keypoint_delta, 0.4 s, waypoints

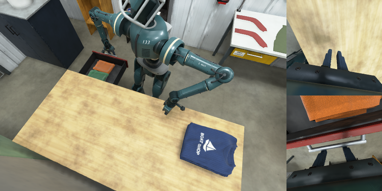R -390 1209 1183, 12 99 10, -93 8 37, 50. L 153 1015 389, -12 98 -13, -65 -17 -74, 17. Base. Camera 1936, -2 88 47, 100 3 0

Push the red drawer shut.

R454504373481501447471500448 L500500500 B500500500
